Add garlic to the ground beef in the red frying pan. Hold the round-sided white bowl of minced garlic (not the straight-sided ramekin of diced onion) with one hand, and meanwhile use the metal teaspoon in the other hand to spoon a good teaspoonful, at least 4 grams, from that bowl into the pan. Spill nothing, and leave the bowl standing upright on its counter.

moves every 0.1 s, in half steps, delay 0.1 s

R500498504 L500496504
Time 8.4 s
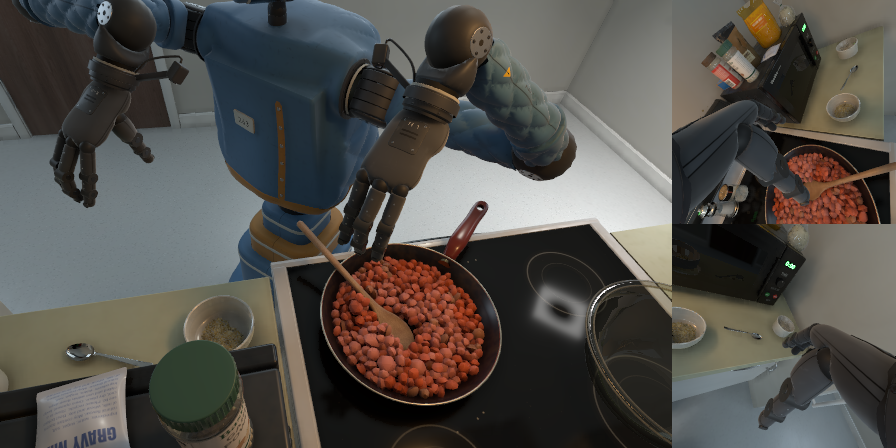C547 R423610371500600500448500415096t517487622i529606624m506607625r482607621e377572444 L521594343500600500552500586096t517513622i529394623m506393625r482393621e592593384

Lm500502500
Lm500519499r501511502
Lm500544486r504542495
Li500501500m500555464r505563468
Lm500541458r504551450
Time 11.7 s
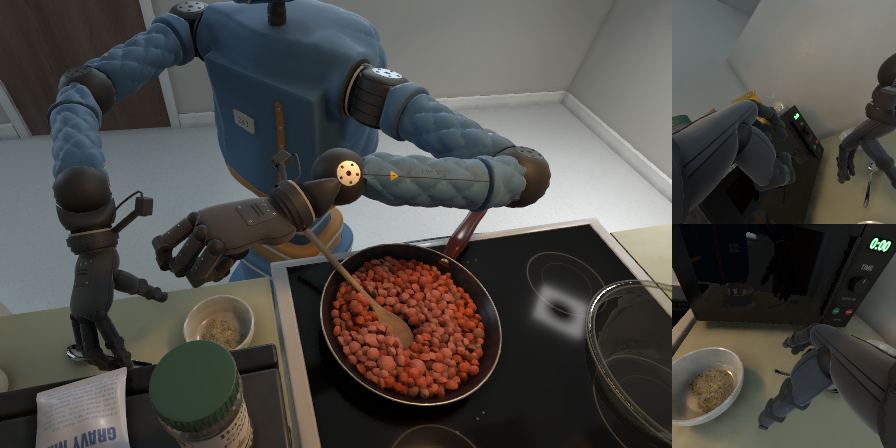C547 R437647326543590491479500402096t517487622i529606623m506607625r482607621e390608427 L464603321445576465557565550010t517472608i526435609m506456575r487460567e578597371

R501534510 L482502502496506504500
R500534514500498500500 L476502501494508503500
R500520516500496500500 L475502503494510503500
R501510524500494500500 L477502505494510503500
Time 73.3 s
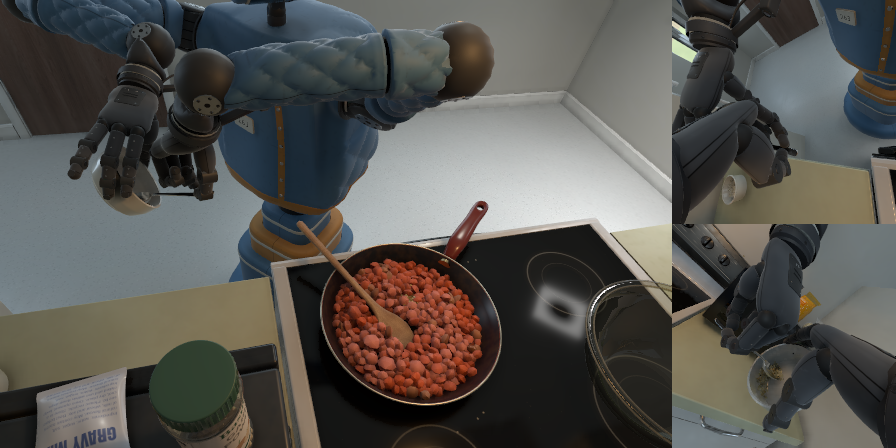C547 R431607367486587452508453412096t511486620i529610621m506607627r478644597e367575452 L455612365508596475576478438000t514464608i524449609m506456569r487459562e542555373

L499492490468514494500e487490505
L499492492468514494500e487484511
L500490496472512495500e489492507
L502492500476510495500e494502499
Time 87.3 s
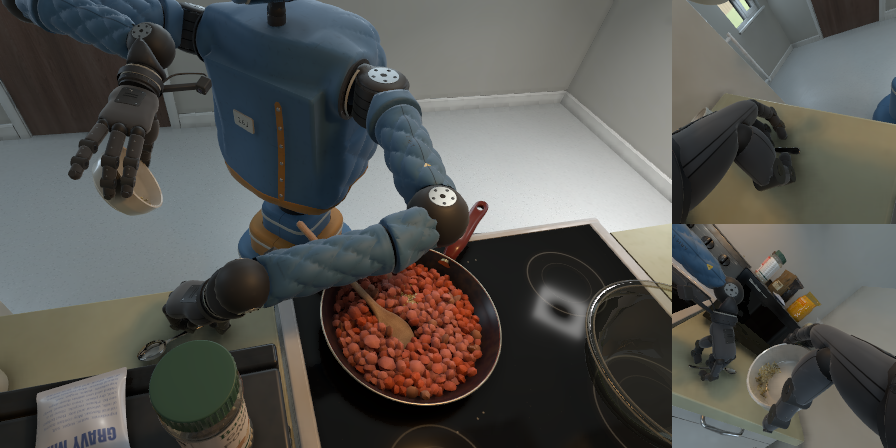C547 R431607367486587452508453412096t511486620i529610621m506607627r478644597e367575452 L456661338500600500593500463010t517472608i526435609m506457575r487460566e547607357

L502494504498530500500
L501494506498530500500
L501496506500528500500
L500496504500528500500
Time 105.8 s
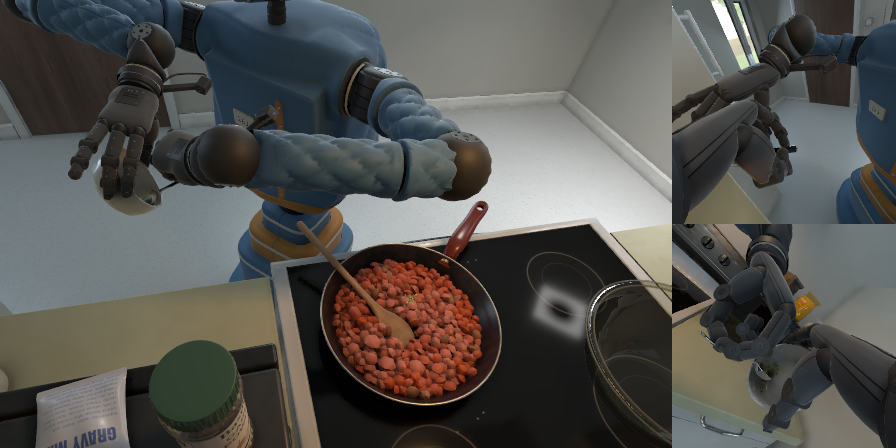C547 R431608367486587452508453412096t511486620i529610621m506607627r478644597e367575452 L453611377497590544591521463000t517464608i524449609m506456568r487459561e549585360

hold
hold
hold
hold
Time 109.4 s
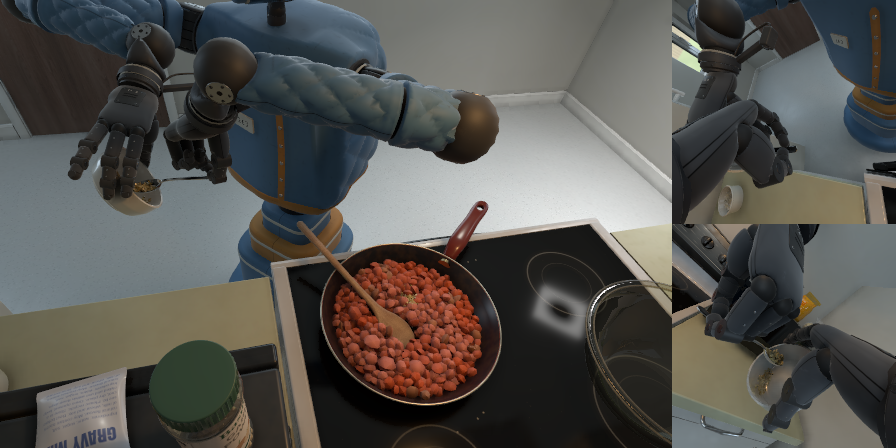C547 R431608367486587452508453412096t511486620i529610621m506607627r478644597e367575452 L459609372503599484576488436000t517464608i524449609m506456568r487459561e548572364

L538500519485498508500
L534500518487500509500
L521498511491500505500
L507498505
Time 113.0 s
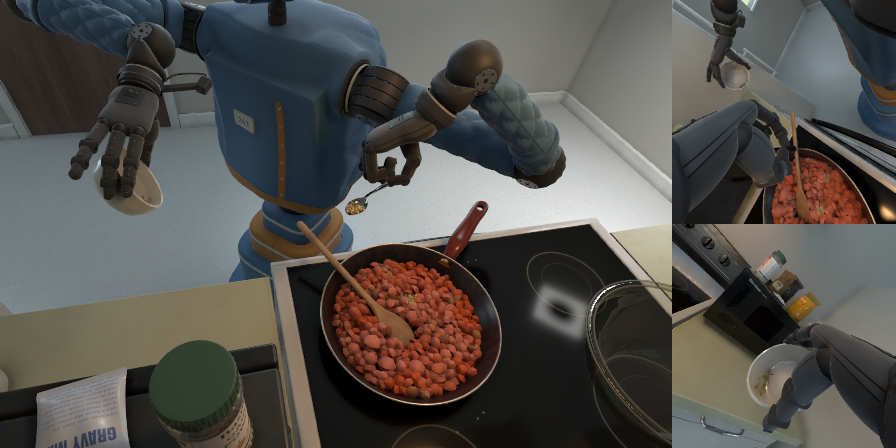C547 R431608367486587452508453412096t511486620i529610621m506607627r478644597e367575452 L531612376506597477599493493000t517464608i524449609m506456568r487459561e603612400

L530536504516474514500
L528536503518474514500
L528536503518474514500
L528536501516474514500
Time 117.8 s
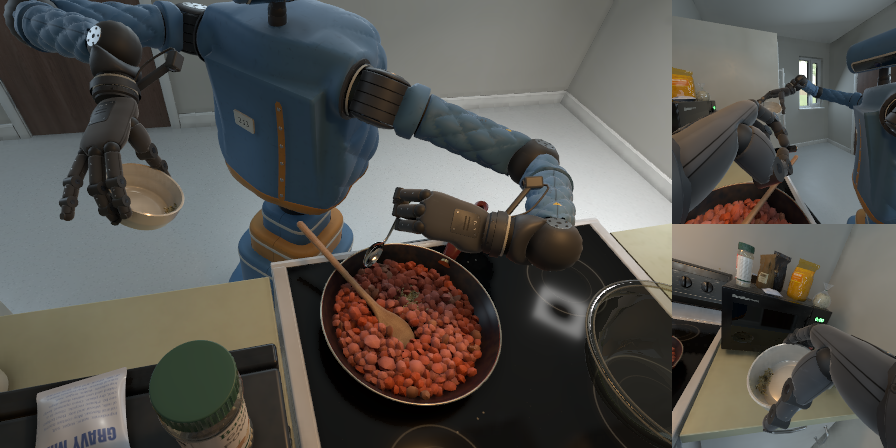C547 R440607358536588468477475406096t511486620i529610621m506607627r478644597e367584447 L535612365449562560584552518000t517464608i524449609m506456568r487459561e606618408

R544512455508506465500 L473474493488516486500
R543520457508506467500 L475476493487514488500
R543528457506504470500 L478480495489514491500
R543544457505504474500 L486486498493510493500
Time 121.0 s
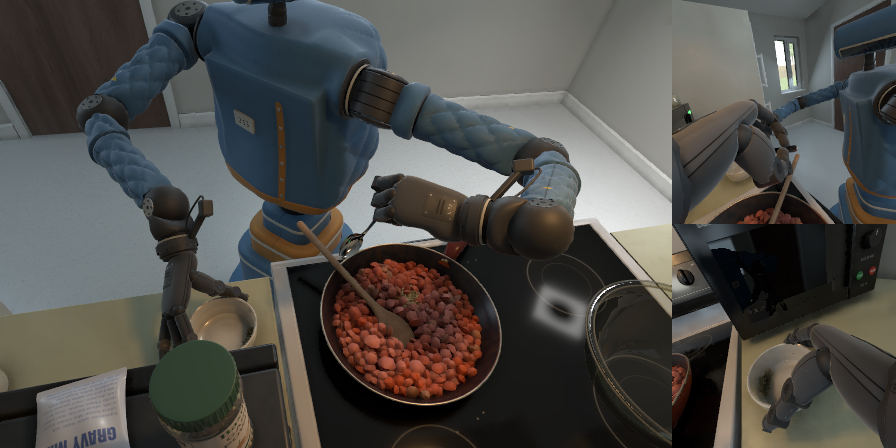C547 R466653331572563472462502407096t512486620i529610621m506607627r478644597e392623429 L528607362466574558591542499000t517464608i524449609m506456568r487459561e600607394

Rt517484494i501508495m500515496
Rm500518494
Rt518486493i501507495m500518494
Rt505491495i502514492m500516492
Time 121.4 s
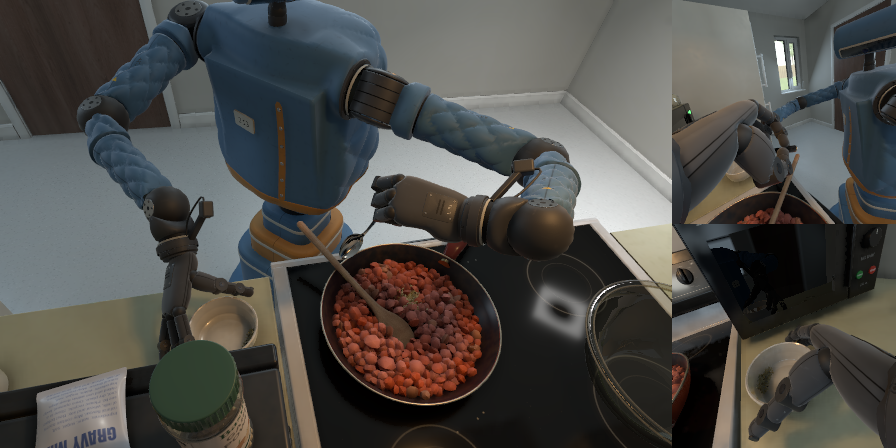C547 R466653331572564472462502407096t527473616i530616617m506621623r478644597e392623429 L528607361466574558591542499000t517464608i524449609m506456568r487459561e600607394

Rt496497498i501508496m500510495
Rt492499499i500502499m500505497
Rt493498499i500499502
Ri500499502m500499500
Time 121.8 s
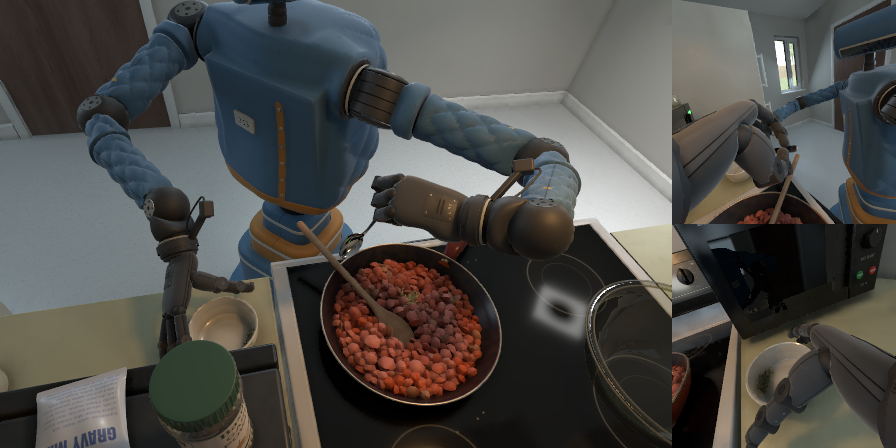C547 R467653331572564472462502407096t525469613i531624613m506633618r478644597e392623429 L528607361466574558591542499000t517464608i524449609m506456568r487459561e600607394

Ri500501500
Ri500501499
hold
hold
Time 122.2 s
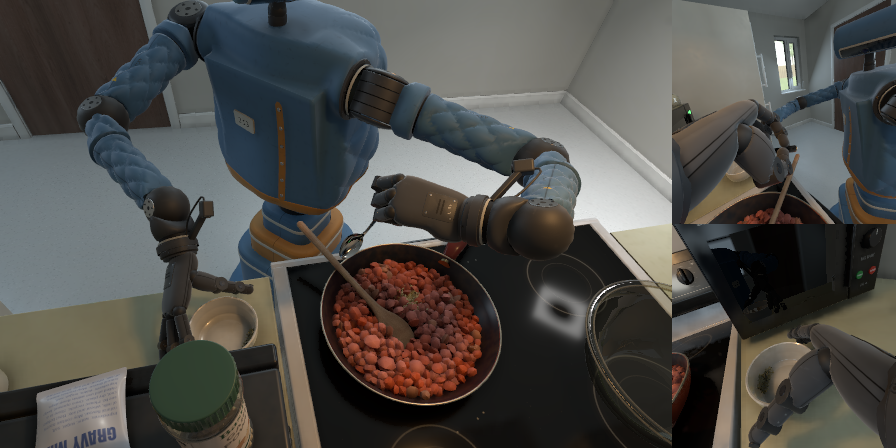C547 R467653331572564472462502407096t523471615i531625613m506632618r478644597e392623429 L528607361466574558591542499000t517464608i524449609m506456568r487459561e600607394

hold
hold
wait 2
R483472508 L462502494490508497500
R468448514 L427508485483518494500
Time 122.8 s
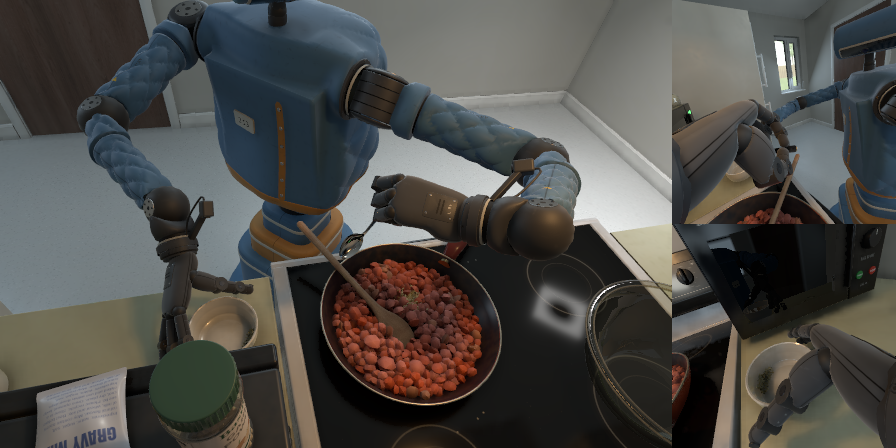C547 R466653331572564472462502407096t523471615i531626613m506632618r478644597e392623429 L528607361466574558591542499000t517464608i524449609m506456568r487459561e600607394

R460438517 L411510483479520493500
R465440520 L414510482479518493500
R470444529 L416510482479520493500
R469450541 L414510482479520493500e428452441
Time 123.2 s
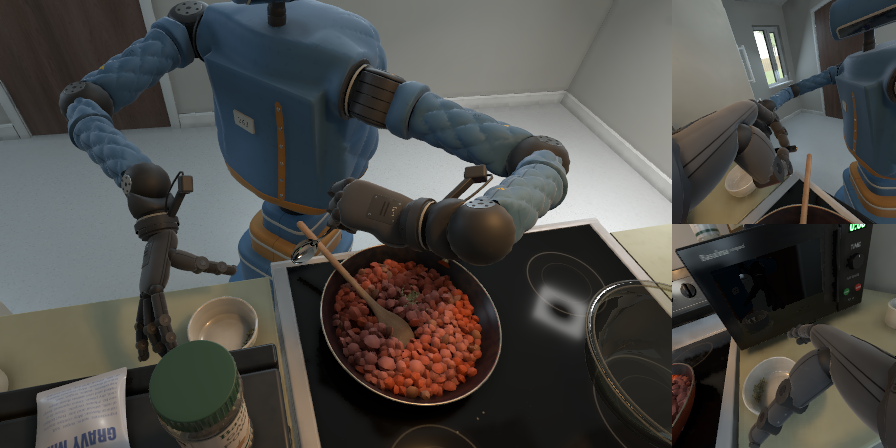C547 R459642334572564472462502408096t523471615i531626613m506632618r478644597e384617431 L511610357478583551591536480000t517464608i524449609m506456568r487459561e590598381

R465462560 L410510481477520493500e420448444
R463472576 L406510481477520493500e414458447
R462480582 L406516481477520493500e403466448
R467484579 L408520481476520495500
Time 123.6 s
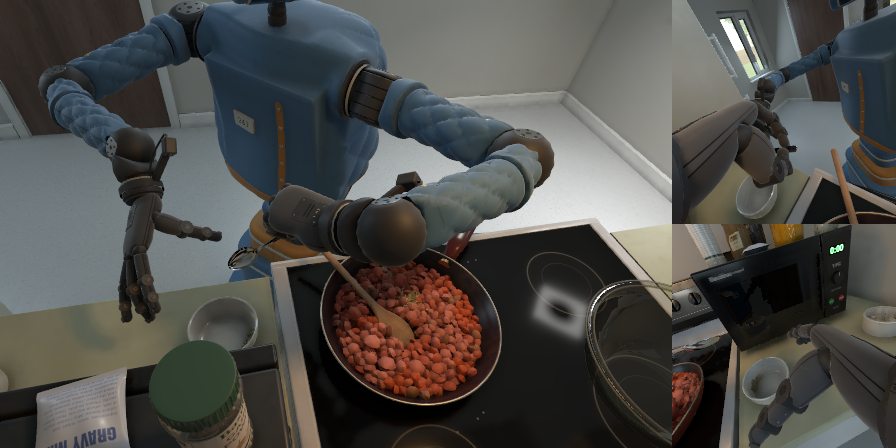C547 R452633346572564471462501408096t523471615i531626613m506632618r478644597e372613439 L492613351490592539588526460000t517464608i524449609m506456568r487459561e573588369

R472488567 L414530480478520497500
R480492554 L418538478480518498500
R485494543 L422548477482514500500
R486492535 L424552477484514500500
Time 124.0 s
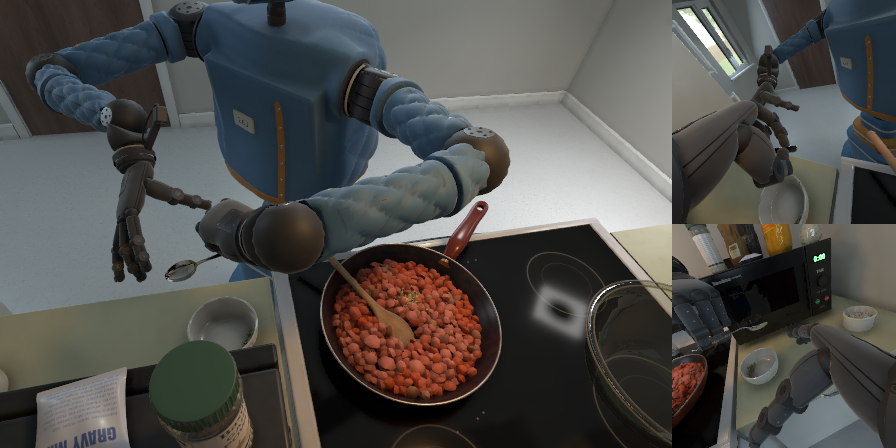C547 R445631361572564471462501408096t523471615i531626613m506632618r478644597e362613449 L473620346498597525581516444000t517464608i524449609m506456568r487459561e553584361

R486492533 L426554475484514500500
R488494533 L426552477482514502500
R488494533 L426552477482514502500
R488492531e483492522 L428554477482514502500
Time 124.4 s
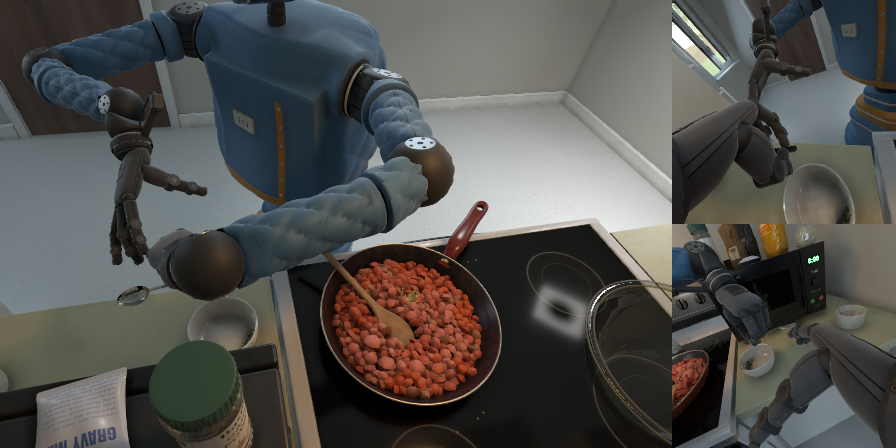C547 R442630368572564472462501408096t523471615i531626613m506632618r478644597e358613454 L456633339500599513574509434000t517464608i524449609m506456568r487459561e534587357

R489494527e485492520 L434556478486514500500
R491494523e488496519 L442556481488512501500
R496496518 L455556485490506501500
R499496510 L471556489494502501500
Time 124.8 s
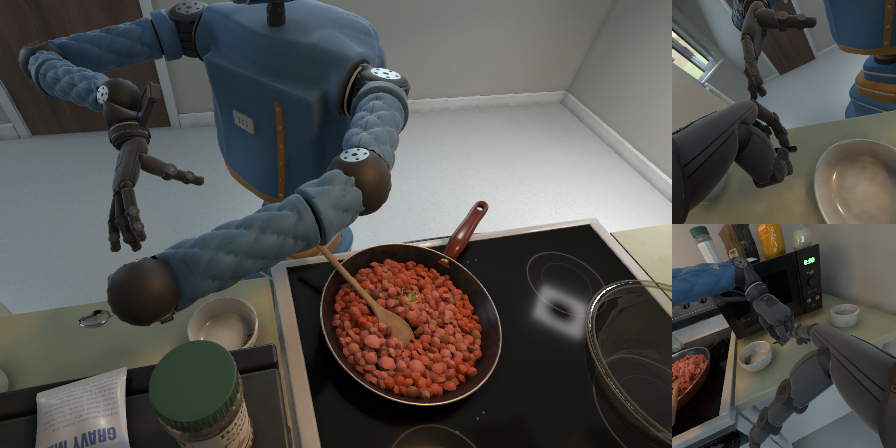C547 R440629373572564472462501407096t523471615i531626613m506632618r478644597e355611459 L441646334501600503567501426000t517464608i524449609m506456568r487459561e514594358

L483552492
L490544497
R502498502 L496532500
L500522502
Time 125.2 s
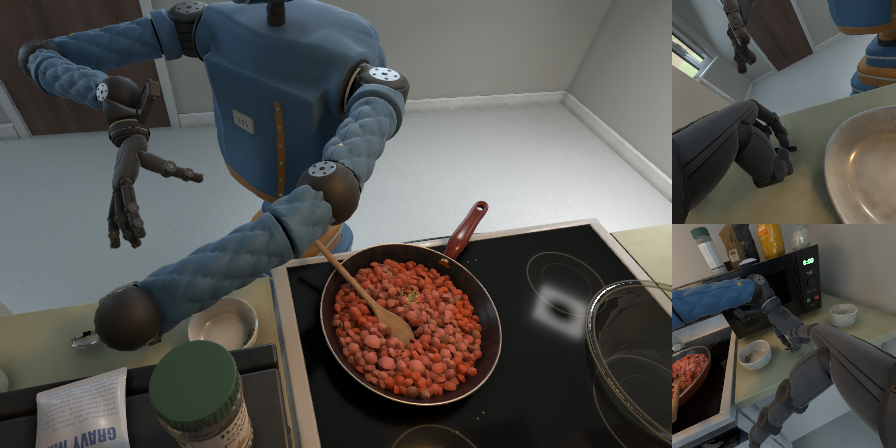C547 R439629374572564472462502407096t523471615i531626613m506632618r478644597e354611460 L436658331500600500566500425000t517464608i524449609m506456568r487459561e506601359

hold
L502500502498500500500
hold
hold
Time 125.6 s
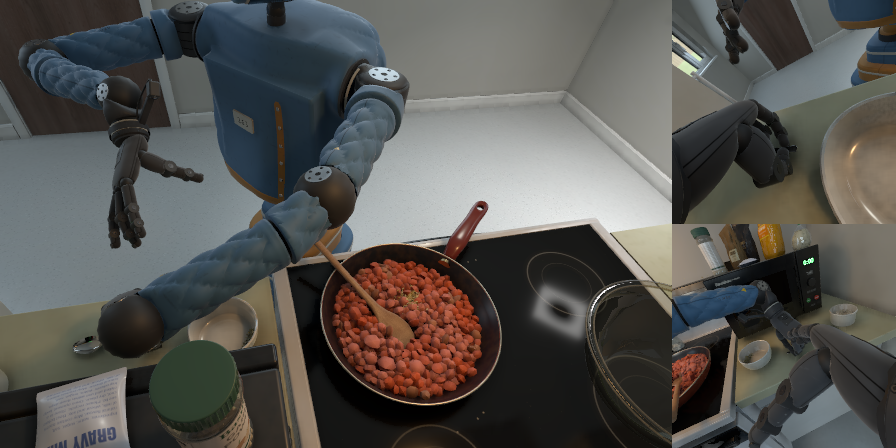C547 R439629374572564472462502407096t523471615i531626613m506632618r478644597e354611460 L435661331500600500566500425000t517464608i524449609m506456568r487459561e505603359

hold
hold
L504498504
R504498502 L505496505
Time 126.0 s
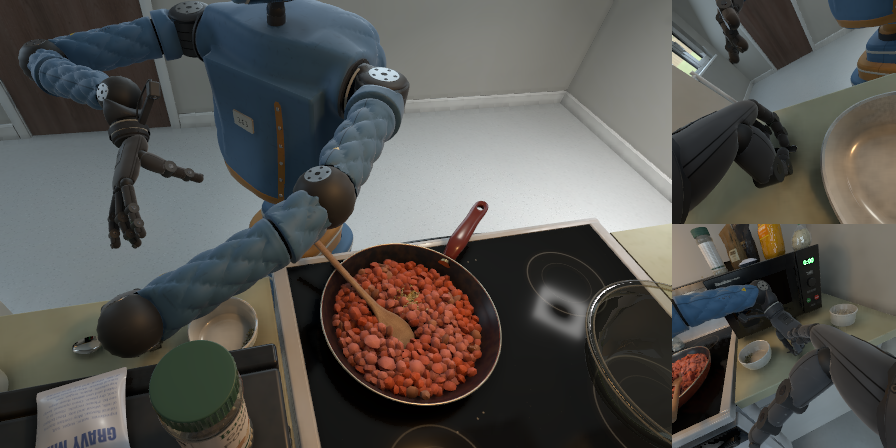C547 R439629374572564472462502407096t523471615i531626613m506632618r478644597e354611460 L435661331500600500566499425000t517464608i524449609m506456568r487459561e505603359

hold
hold
L502498504
hold
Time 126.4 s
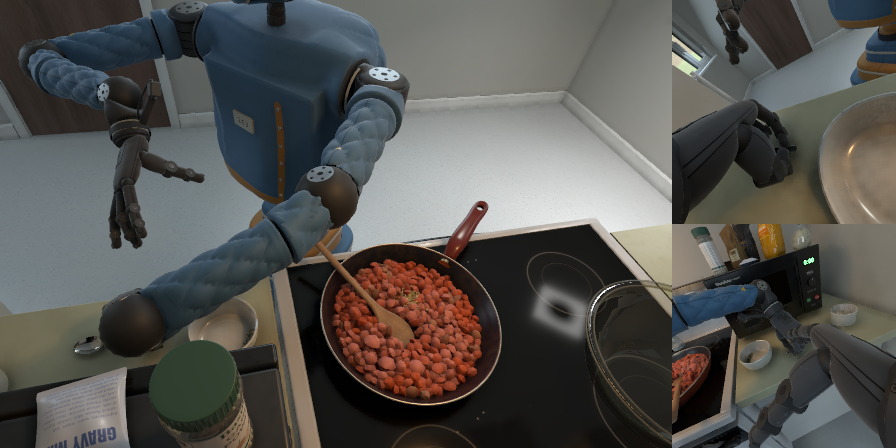C547 R440629374572564472462502407096t523471615i531626613m506632618r478644597e355611459 L436661331500600499566499425000t517464608i524449609m506456568r487459561e506603359

hold
hold
Lt501497498i500503498m500500501
Lt501500499i500498499m500500502r500501502
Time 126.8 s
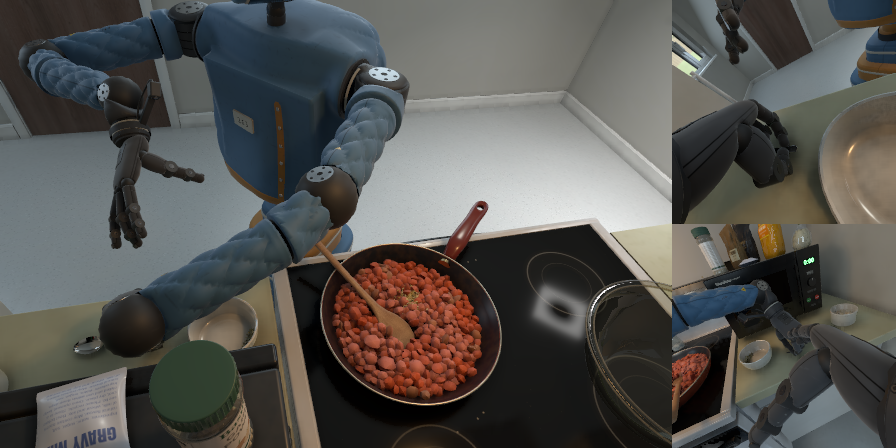C547 R440629374572564472462502407096t523471615i531626613m506632618r478644597e355611459 L436661331500600500566499425000t517464608i524449609m506456568r487459561e506603359

Lt501505500i501490500m500500505r500501504
Lt500508501i501487500m500500505r500501505
Lt500509502i501489501m500500504
Lt500505500
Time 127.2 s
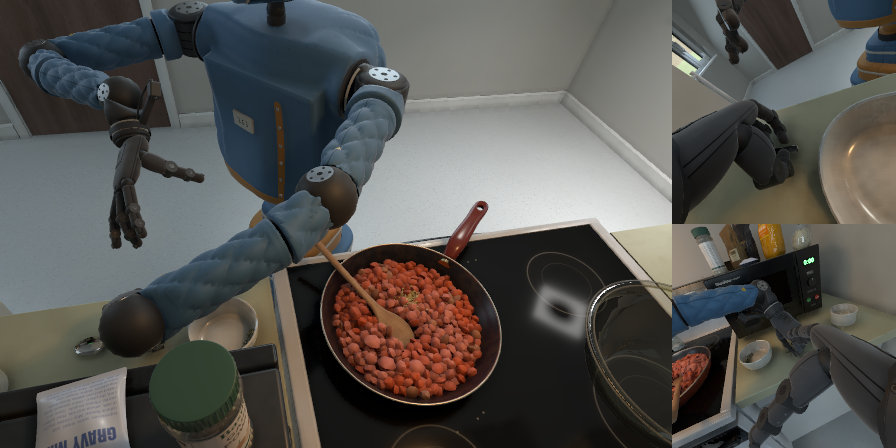C547 R440629374572564472462502407096t523471615i531626613m506632618r478644597e355611459 L436661331500600500566499425003t517468608i525440608m506457573r487460565e506603359

hold
Lt500500499
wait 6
L504472504
L503444508
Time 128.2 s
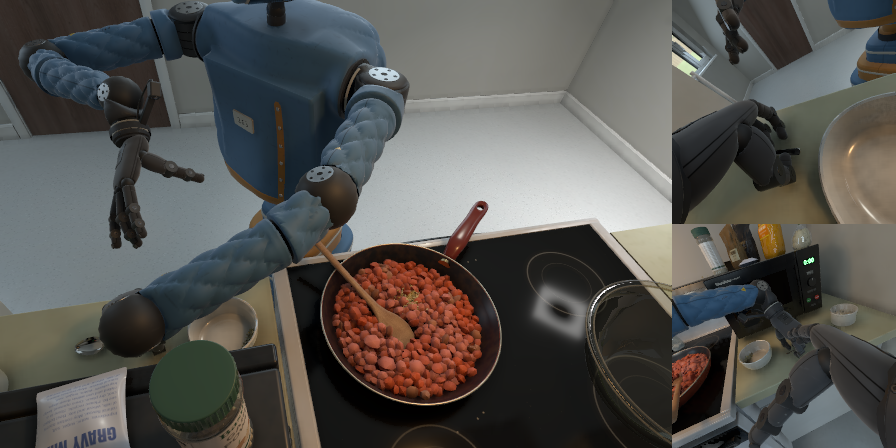C547 R440629374572564472462502407096t523471615i531626613m506632618r478644597e355611459 L436661331500600500566499425011t517473608i526435609m506457575r487460567e506603359

R502496502 L504424515
L507414523
L507404527
L507406527e509446507
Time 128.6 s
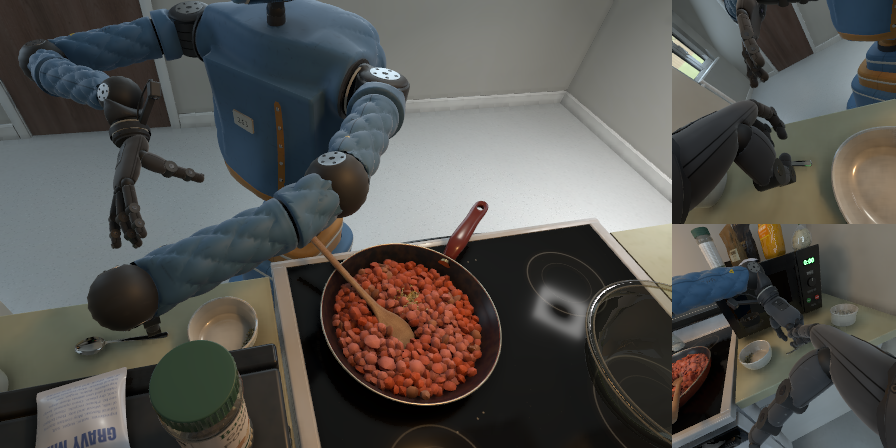C547 R440629374572564472462502407096t523471615i531626613m506632618r478644597e355611459 L436646333500600499566499425011t517473608i526435609m506457575r487460567e510594359

L506440519
L503478508
hold
hold
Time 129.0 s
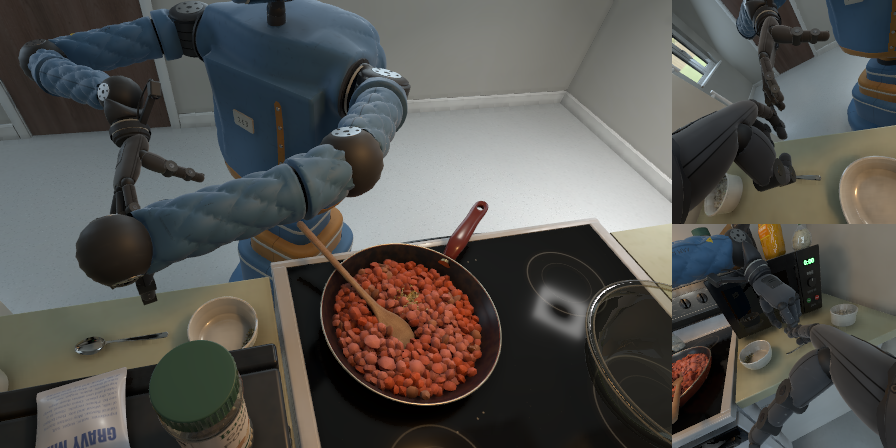C547 R440629374572564472462502407096t523471615i531626613m506632618r478644597e355611459 L437633337500600499566499425011t517473608i526435609m506457575r487460567e512586360

hold
hold
hold
hold
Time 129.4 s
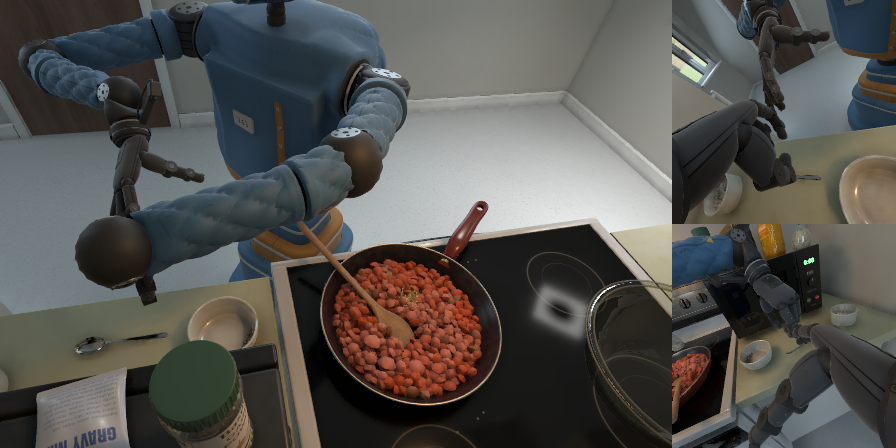C547 R440629374572564472462502407096t523471615i531626613m506632618r478644597e355611459 L437634337500600499566499425011t517473608i526435609m506457575r487460567e512586360

hold
hold
hold
hold
hold
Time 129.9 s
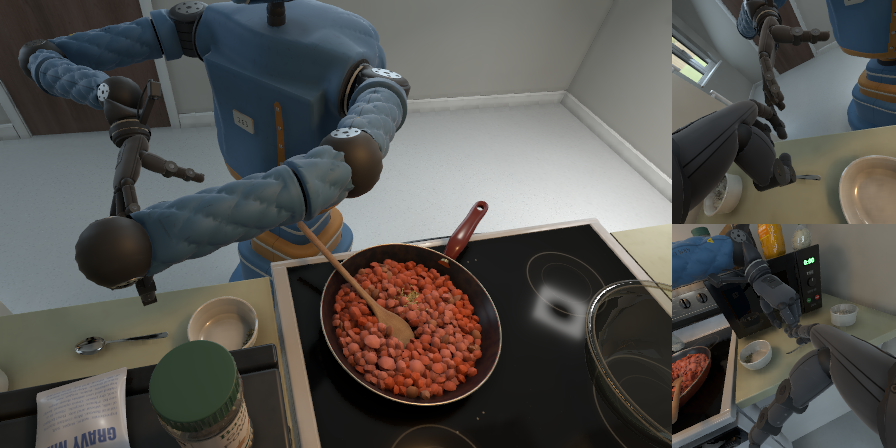C547 R440629374572564472462502407096t523471615i531626613m506632618r478644597e355611459 L437634337500600500566499425011t517473608i526435609m506457575r487460567e512586360

hold
hold
hold
hold
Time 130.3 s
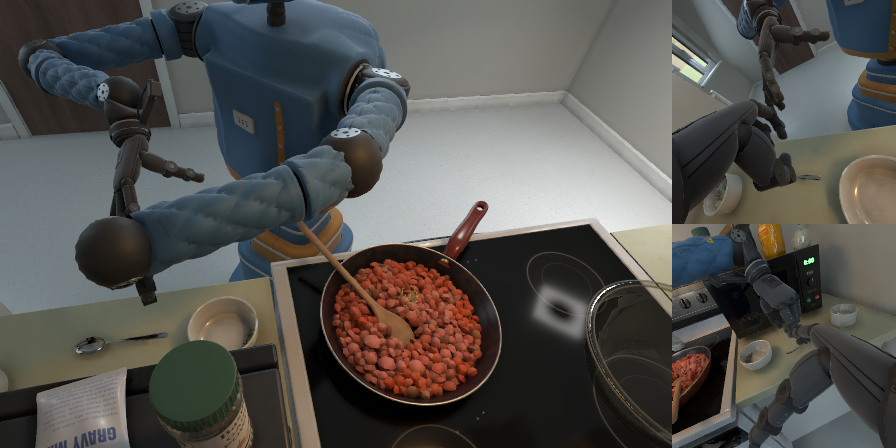C547 R440629374572564472462502407096t523471615i531626613m506632618r478644597e355611459 L437634337500600500566499425011t517473608i526435609m506457575r487460567e512586360

hold
hold
hold
hold
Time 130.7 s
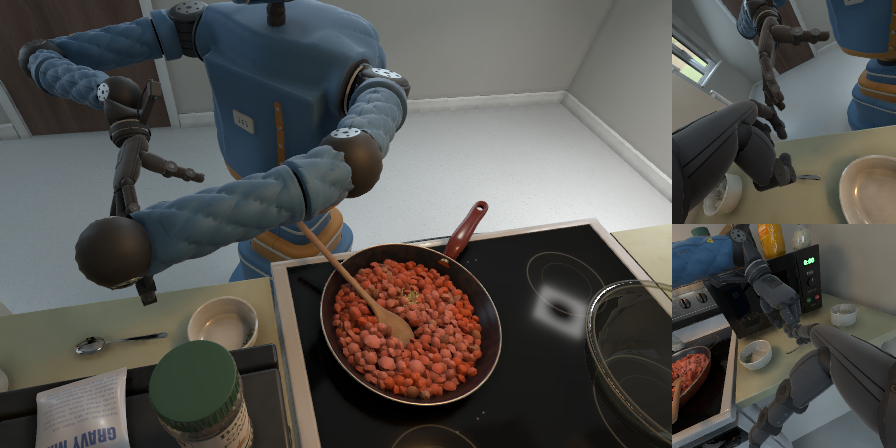C547 R440629374572564472462502407096t523471615i531626613m506632618r478644597e355611459 L437634337500600499566499425011t517473608i526435609m506457575r487460567e512586360

done
